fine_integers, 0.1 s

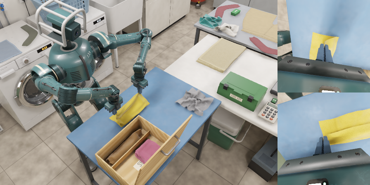R 343 11 896, -11 2 -99, 2 100 1, 3. L 344 253 895, 0 -1 -100, 100 -1 0, 3. Base. Camera 1146 -596 2084, -48 50 -72, 75 66 -4
34278,1109,89568,-218,-30336,-236,261,34366,25348,89535,22205,22093,-74,274,0,0,0

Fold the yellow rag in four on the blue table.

32980,1176,88507,-224,-30508,-209,566,33101,25380,88465,22212,22098,-93,494,0,3,1
